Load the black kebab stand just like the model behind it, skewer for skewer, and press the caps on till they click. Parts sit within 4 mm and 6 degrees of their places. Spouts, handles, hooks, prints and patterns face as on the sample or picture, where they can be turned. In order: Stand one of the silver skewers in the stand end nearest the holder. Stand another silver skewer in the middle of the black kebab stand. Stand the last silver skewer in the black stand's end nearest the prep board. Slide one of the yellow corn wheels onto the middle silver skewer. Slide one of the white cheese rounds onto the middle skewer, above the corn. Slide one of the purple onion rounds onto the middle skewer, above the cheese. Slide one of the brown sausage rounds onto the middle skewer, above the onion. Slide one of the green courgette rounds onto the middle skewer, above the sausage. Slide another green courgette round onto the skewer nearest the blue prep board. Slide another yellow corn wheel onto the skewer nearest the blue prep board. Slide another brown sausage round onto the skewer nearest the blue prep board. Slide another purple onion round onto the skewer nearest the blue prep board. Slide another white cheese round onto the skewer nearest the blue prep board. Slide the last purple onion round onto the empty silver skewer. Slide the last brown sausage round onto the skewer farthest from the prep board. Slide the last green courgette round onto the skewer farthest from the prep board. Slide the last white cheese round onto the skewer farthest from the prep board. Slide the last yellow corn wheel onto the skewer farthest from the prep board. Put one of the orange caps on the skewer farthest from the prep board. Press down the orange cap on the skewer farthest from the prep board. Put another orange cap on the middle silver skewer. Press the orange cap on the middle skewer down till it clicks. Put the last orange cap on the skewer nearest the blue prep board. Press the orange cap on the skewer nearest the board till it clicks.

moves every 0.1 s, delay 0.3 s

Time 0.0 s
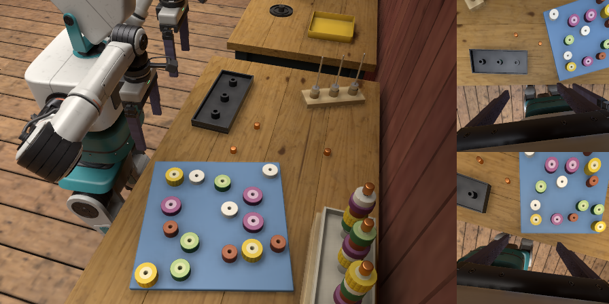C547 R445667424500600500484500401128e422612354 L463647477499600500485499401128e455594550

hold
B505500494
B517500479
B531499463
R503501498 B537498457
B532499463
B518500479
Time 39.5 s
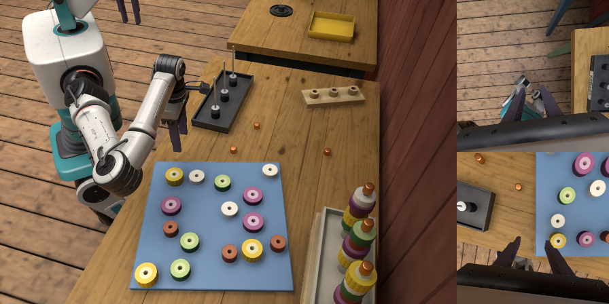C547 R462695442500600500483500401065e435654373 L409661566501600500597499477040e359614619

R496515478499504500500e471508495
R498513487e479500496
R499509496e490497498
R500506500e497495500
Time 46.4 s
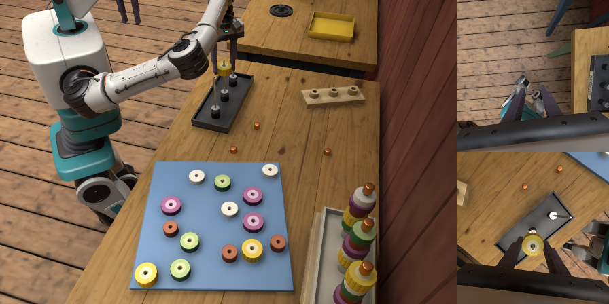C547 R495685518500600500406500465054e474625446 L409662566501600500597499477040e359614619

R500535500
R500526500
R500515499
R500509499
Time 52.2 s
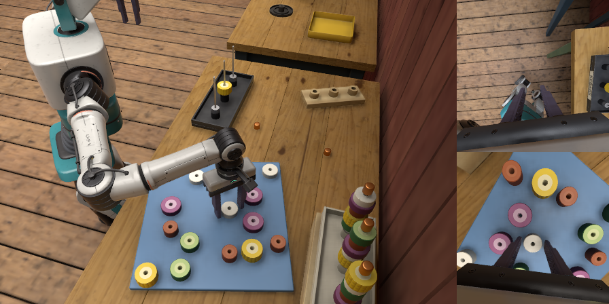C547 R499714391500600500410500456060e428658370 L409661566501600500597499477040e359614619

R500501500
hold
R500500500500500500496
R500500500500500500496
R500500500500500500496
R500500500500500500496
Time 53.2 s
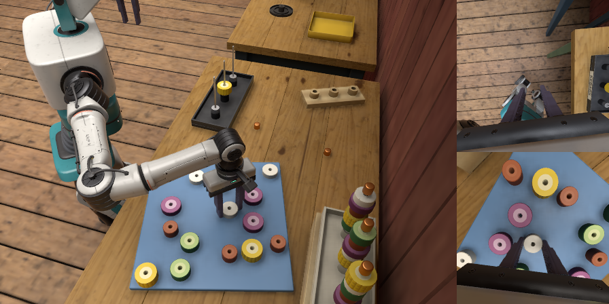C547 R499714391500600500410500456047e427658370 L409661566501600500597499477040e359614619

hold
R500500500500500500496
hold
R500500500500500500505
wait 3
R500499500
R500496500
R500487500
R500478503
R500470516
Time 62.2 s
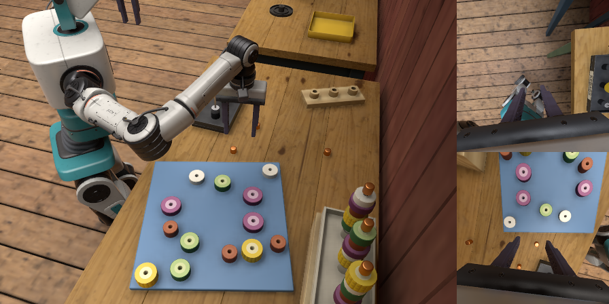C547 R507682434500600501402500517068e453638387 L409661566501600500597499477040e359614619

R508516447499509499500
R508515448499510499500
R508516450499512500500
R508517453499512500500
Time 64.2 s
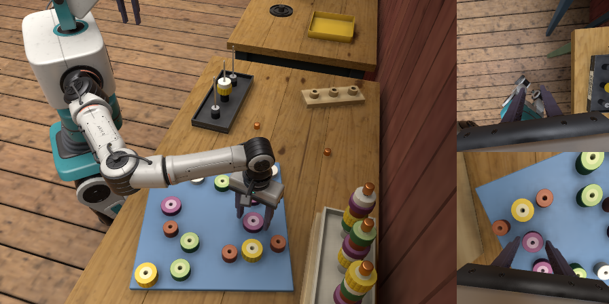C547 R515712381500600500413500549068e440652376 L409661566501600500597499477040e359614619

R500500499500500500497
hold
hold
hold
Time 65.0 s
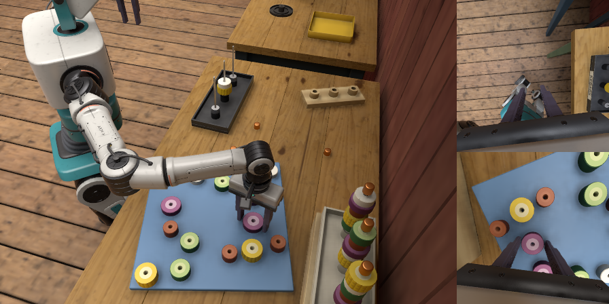C547 R515714381500600500413500549065e440652376 L409661566501600500597499477040e359614619

hold
R500500500500500500497
hold
R500500500500500500497
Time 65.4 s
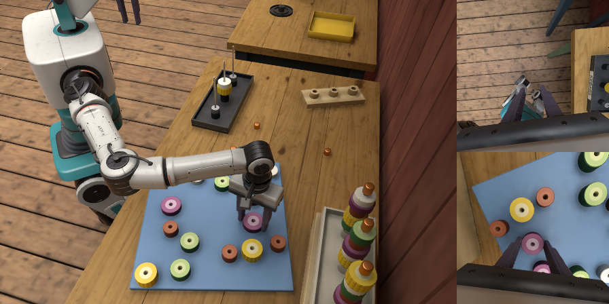C547 R515714381500600500413500549059e440652376 L409661566501600500597499477040e359614619

hold
R500500500500500500497
hold
R500500500500500500497
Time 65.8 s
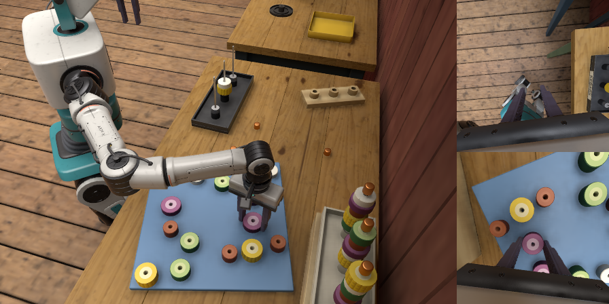C547 R515714381500600500413500549054e440652376 L409661566501600500597499477040e359614619

R500500500500500500497
R500500500500500500497
hold
R500500500500500500497
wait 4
R500497500
R500487501
R500477503
R498469513500499500500
R497465525500498500500
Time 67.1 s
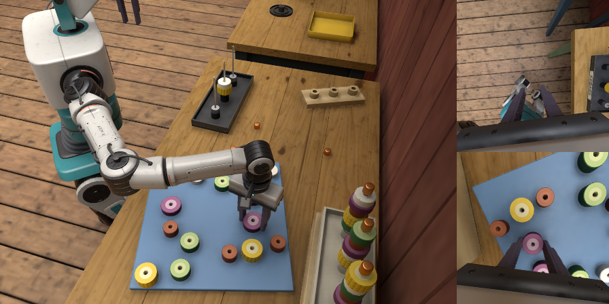C547 R515713381500600500413500549053e440652376 L409662566501600500597499477040e359614619

R495470537500494500500
R493478545500490501500
R492482549500489501500
R492483551500489500500
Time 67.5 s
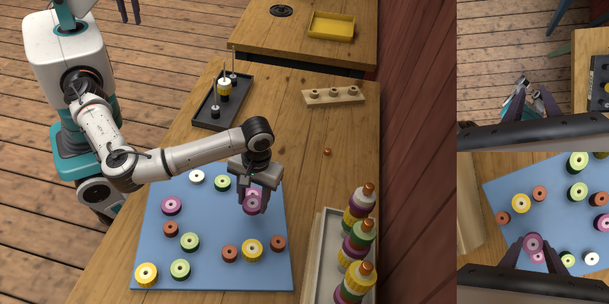C547 R514701386500600500412500548053e441650377 L409661566501600500597499477040e359614619

R493483551501490500500
R493483551501491501500e515485513
R493483551500491501500
R492482551500491500500
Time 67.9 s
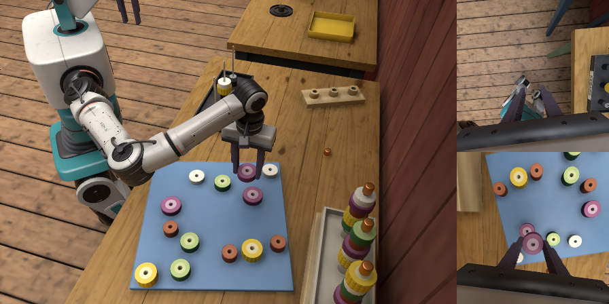C547 R511691410501600499405501532053e445648379 L409661566501600500597499477040e359614619

R492483551501491500500
R493483551501491500500
R493484551501490501500
R492483551501490501500e517481527
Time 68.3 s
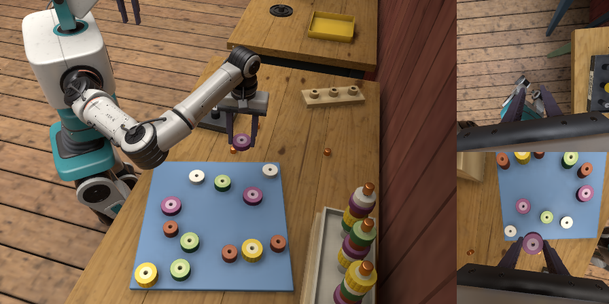C547 R508683432500600499402500518053e452641386 L409662566501600500597499477040e359614619

R492483550501491500500
R493483550500491499500
R493484551500490500500
R493484551501489500500
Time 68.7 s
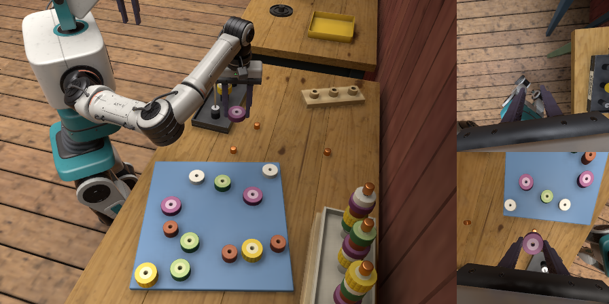C547 R504676455500600500400500504053e461634397 L409662566501600500597499477040e359614619

R492485552501489500500e509479538
R492486552500491500500e504475540
R492487552500492500500e504480543
R493489552501491500500e504488544
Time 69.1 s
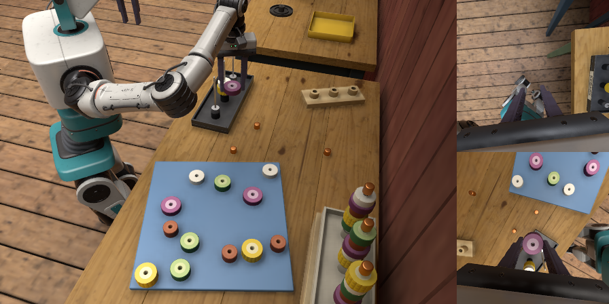C547 R501669477500600500401500488053e468627412 L409661566501600500597499477040e359614619

R493492552501490500500e503491545
R493494551501490500500
R493499544501492499500
R495506533500495499500
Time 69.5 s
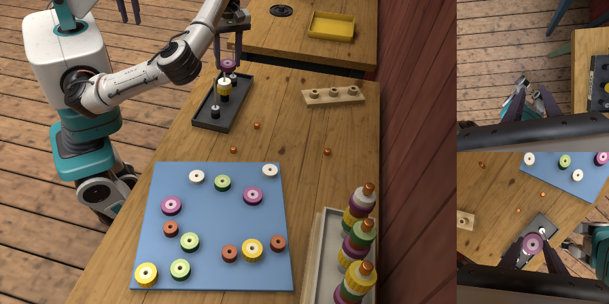C547 R498664500500600500403499475053e470618431 L409662566501600500597499477040e359614619

R498509518
R500509506501499500500
R500506500
R500503499
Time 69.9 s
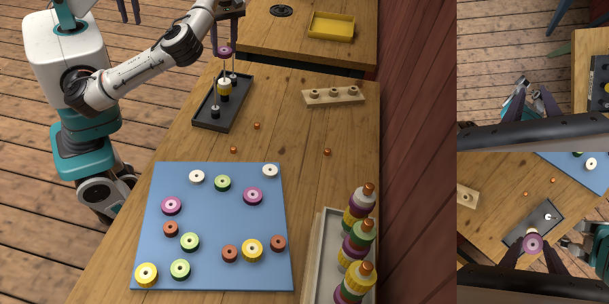C547 R495664517500600499406500465053e470617449 L409662566501600500597499477040e359614619

R500501500
hold
hold
R500508500
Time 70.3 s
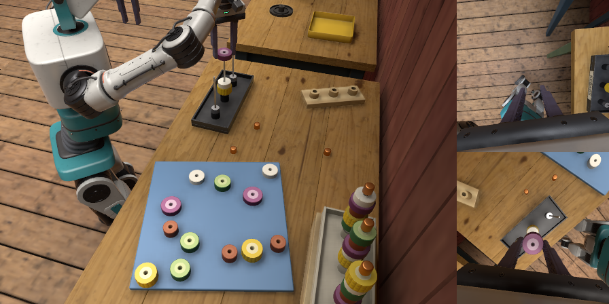C547 R495667517500600500407500464053e471618449 L409661566501600500597499477040e359614619

R500515501
R500520501
R499522500
R500528499
R501535500
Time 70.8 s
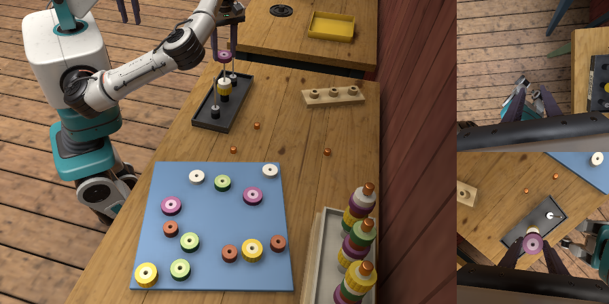C547 R495670518500600500407500464053e471620449 L409662566501600500597499477040e359614619

R500538500
R500535500
R500528499e503509498
R500520499
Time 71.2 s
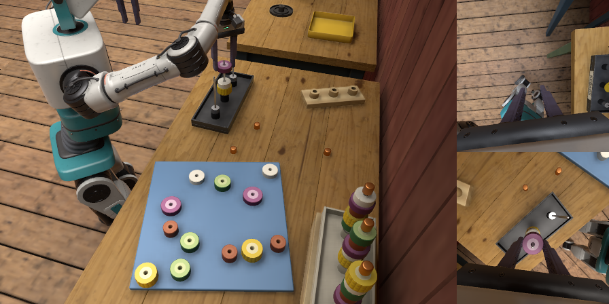C547 R495679518500600500407500464053e474625447 L409661566501600500597499477040e359614619

R500510500
R500507500
hold
hold
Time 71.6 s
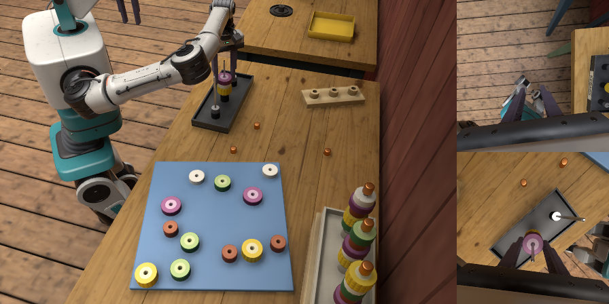C547 R495692518500600500407500464053e475629445 L409662566501600500597499477040e359614619

R500504500499500500513
R500501500499500500517
R501501499500500501500
hold
hold
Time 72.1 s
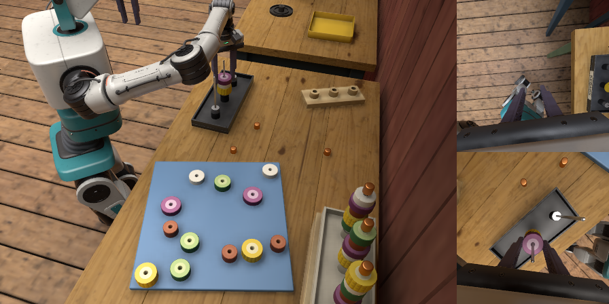C547 R495692518500600500407501465053e475629446 L409661566501600500597499477040e359614619

R500497501
R500488501
R500476500
R500462500
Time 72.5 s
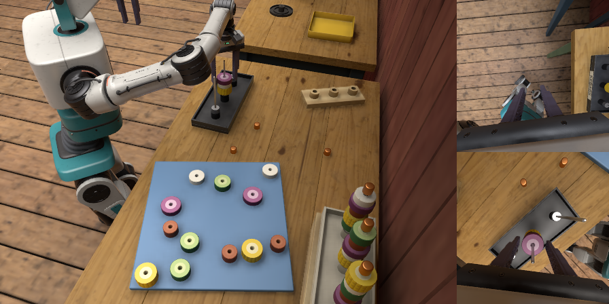C547 R495693518500600500407500465070e475629445 L409661566501600500597499477040e359614619

R499453497500500500497
R500456485500503500500
R501465471500507500500
R502481457500510500497
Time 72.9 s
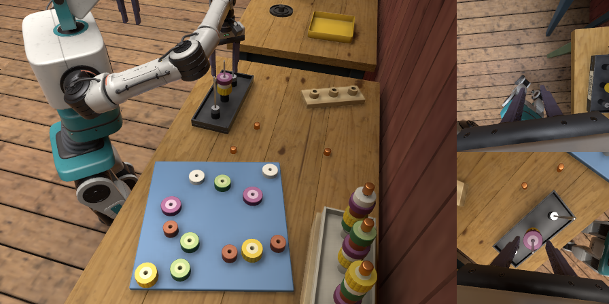C547 R496683518500600500406500465070e474625447 L409661566501600500597499477040e359614619

R501494449500512500500e495497454
R501500446499513500497
R501502446499513501500
R501507447499511501497
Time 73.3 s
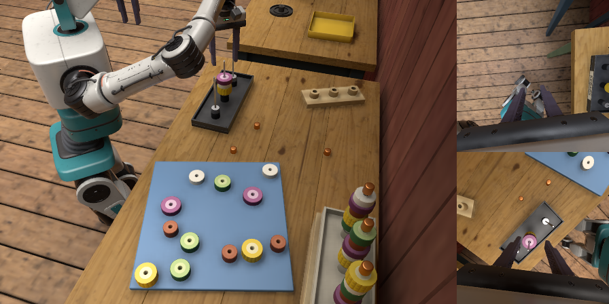C547 R496668506500600501404500473064e471619437 L409661566501600500597499477040e359614619

R502512447499510500500
R502516448500512500497
R501520450500513500500
R501523451499513501496
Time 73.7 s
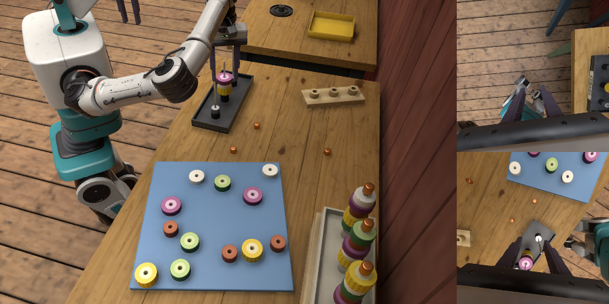C547 R496669483500600500400500492058e467622416 L409662566501600500597499477040e359614619

R501524452499512501500e480519465
R501524452499511500500
R501524452500511500500
R502524451500511500500
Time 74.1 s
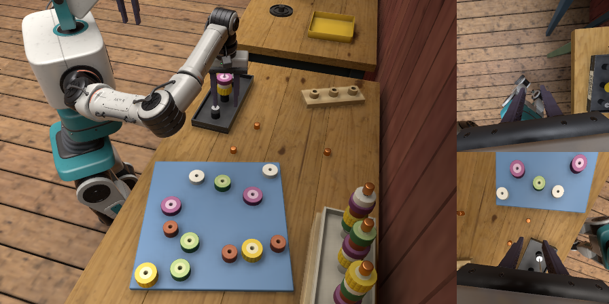C547 R496677460500600500401500510051e461632398 L409661566501600500597499477040e359614619

R502522450499511500500
R501518450499512500500
R501515449499512500500
R501511447499512500500
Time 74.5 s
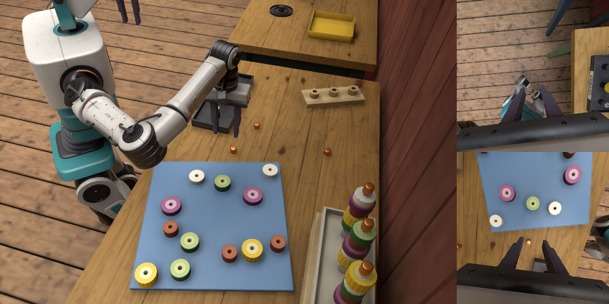C547 R497688439500600501404500527051e450642384 L409661566501600500597499477040e359614619

R502508446500513500500
R502505446500513500500
R501503446499513500500
R501502446499513500500e487512496
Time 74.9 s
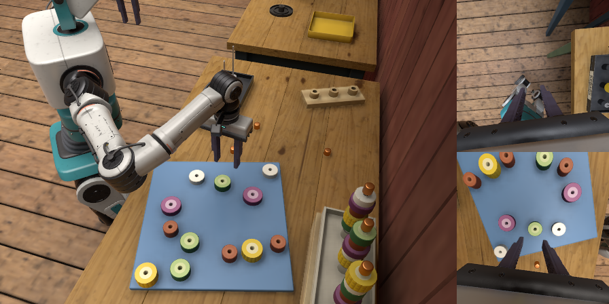C547 R497695417500600500410500544051e439651375 L409661566501600500597499477040e359614619

R502503446499512500500
R502503446499512500500
R502503447499513500500
R502503451499515500500
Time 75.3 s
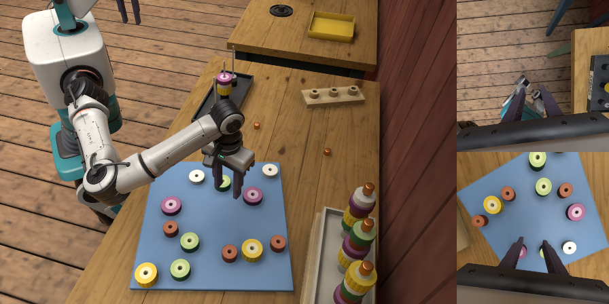C547 R498696393500600501421500561051e431657372 L409662566501600500597499477040e359614619

R502505456499515500500
R502509463499509500500
R502513471
R502512483
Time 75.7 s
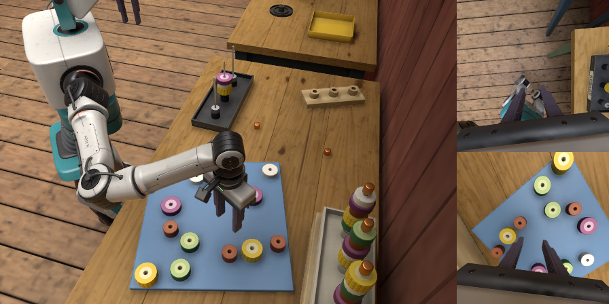C547 R498698370500600501435499576051e429658371 L409661566501600500597499477040e359614619

R501510494499500499500
R501507500
hold
R500501500e501505501
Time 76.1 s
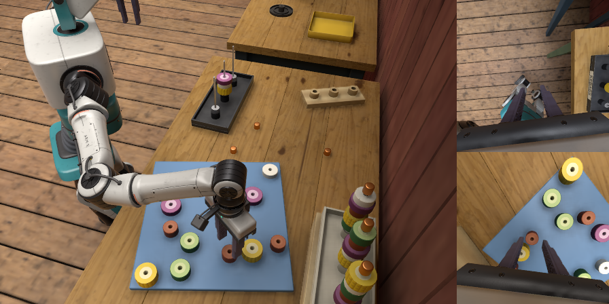C547 R498703357499600501441499581051e429658371 L409661566501600500597499477040e359614619

Re502505501
hold
hold
R500510500
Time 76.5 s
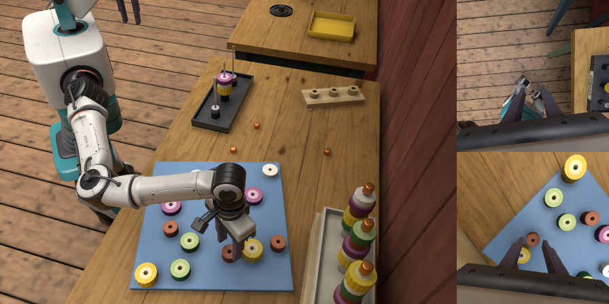C547 R499705357500600500441500581051e428659370 L409661566501600500597499477040e359614619

R500518500
R500521500
R500518500
R500511500
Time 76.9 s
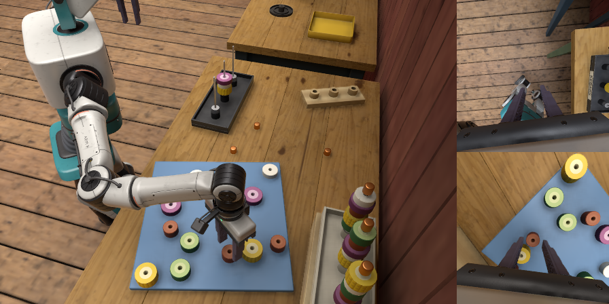C547 R499706357500600500441500581051e428660370 L409662566501600500597499477040e359613619

R500503500
hold
R500500500500500500497
hold
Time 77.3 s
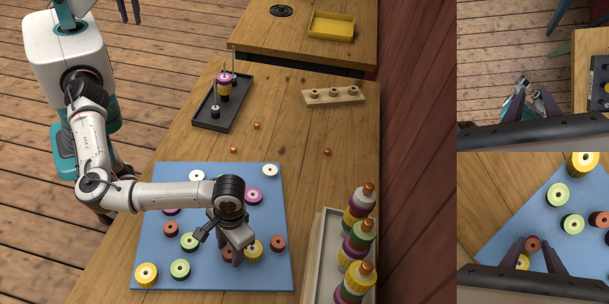C547 R499714357500600500441500581051e426661370 L409662566501600500597499477040e359613619

hold
hold
R500500500500500500497
hold
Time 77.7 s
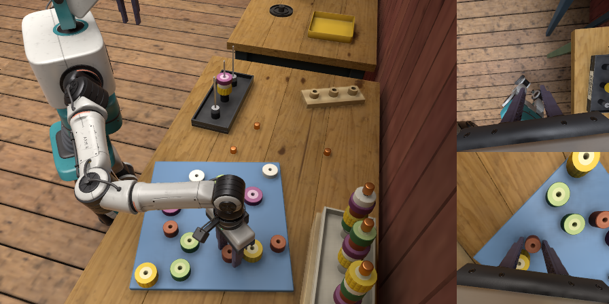C547 R499714357500600500441500581048e426661370 L409661566501600500597499477040e359613619

R500500500500500500497
hold
R500500500500500500497
hold
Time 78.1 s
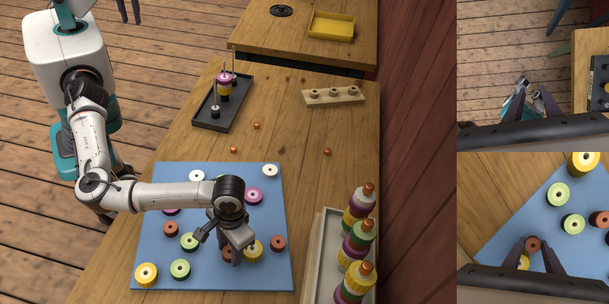C547 R499714357500600500441500581042e426661370 L409661566501600500597499477040e359613619

R500500500500500500497
hold
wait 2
R500500500500500500497
R500500500500500500496
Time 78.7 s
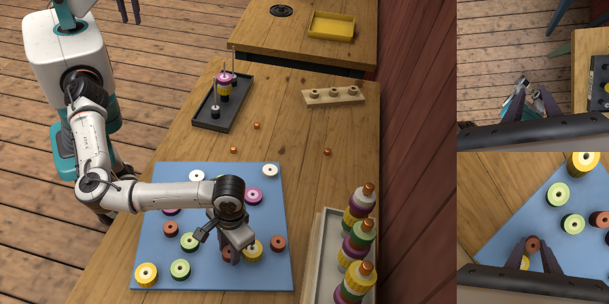C547 R499714357500600500441500581037e426661370 L409662566501600500597499477040e359613619

R500500500500500500508
R500499500
R500496500500500500508
R500487500
R500478503
R500472515500498500508
R499471528500495500500
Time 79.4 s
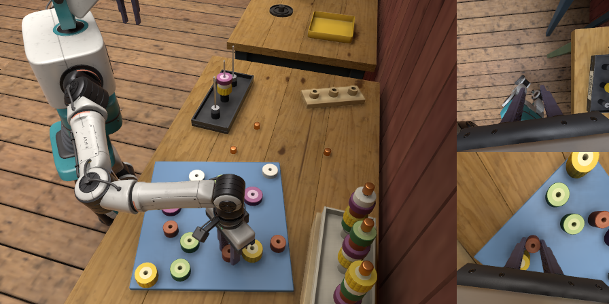C547 R498713357500600500441500581036e426661370 L409661566501600500597499477040e359613619

R499479540500491501500
R499488548500488501500
R499493552500487500500
R498495553501487500500
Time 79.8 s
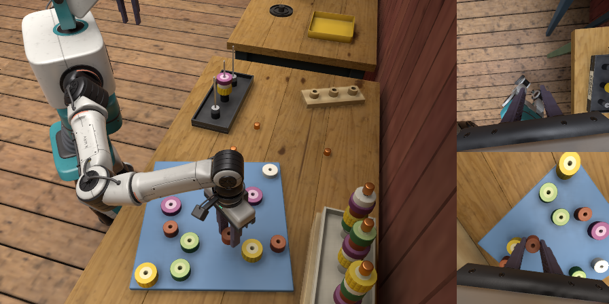C547 R498701365501600500437500578036e427659370 L409661566501600500597499477040e359613619

R498495554501487501500
R499495555501487501500
R499495555501487500500
R499495555501487500500
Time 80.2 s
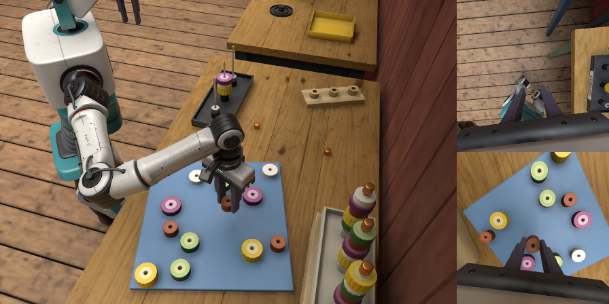C547 R498698388500600499423501564036e429658371 L409661566501600500597499477040e359613619

R499493554501487501500
R499491554501487501500
R499488553501488500500
R498485552501489500500e523479518
